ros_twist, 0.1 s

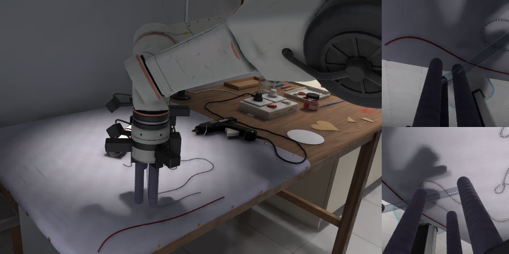R 623 -309 85, -1 0 -100, 64 -76 0, 50. L 611 -176 67, -1 0 -100, -34 -94 0, 18. Camera 545 445 475, -1 -93 -38, -100 -3 8

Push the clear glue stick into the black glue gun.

right_twist: {linear: {x: 0.026, y: -0.170, z: 0.100}, angular: {x: 0.00, y: 0.00, z: 0.00}}
right_gripper: {position: 0.050}
left_twist: {linear: {x: 0.000, y: 0.000, z: 0.000}, angular: {x: 0.00, y: 0.00, z: 0.00}}
left_gripper: {position: 0.000}
